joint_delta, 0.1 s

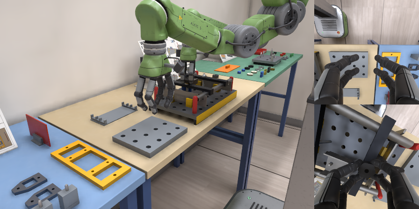R joints -50 18 27 66 124 142 58, 404 181 998, 1 0 -100, -44 90 0, 17, tips 19 -16 145, 18 17 145, -18 14 145, -18 -15 145. L joints 66 -11 69 57 63 -152 -94, 254 587 1047, 0 0 -100, 1 100 0, 36, tips 18 26 146, 18 -26 146, -18 -26 146, -18 26 146. Torso joints 846. Base. Camera -172 1105 1322, 58 -72 -38, -78 -63 -1

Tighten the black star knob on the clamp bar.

R501508479520489517644485t499519491i500469483m500474486r500530484 L500498501501500500500501t500499500i500500500m500500500r500500500 B500500500
